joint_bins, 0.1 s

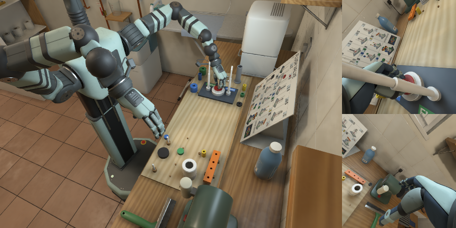R joints 153 28 54 89 67 -23 -31, 538 -188 418, 0 0 -100, 100 0 0, 81, tips 13 -10 103, 18 89 104, 3 90 105, -11 90 102. L joints 133 82 27 102 32 -4 -94, 466 410 67, 1 0 -100, -92 39 -1, 12, tips 12 -26 104, 20 -51 105, 4 -50 105, -8 -36 47. Torso joints 828. Base. Camera 852 -433 883, -45 49 -75, 80 59 -9

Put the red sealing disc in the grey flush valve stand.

128 128 128 128 128 128 128 255 128 128 128 128 128 128 128 128 128 128 128 128 128 128 128 128 128 128 128 39 128 128 128 128 126 128 128 126 128 128 128 128 128 128 128 128
